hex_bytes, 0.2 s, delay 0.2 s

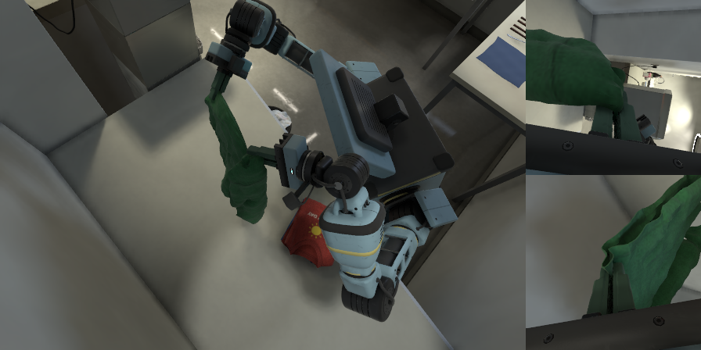R -78 638 500, -38 60 -70, 73 66 16, 3. L 26 564 292, -81 42 41, -25 -88 39, 5. Base. Camera 1117, 7 92 39, 100 -8 0

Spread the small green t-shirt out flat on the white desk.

7FA7937B78898E0796F587E77D982185C84D831FFF800800800
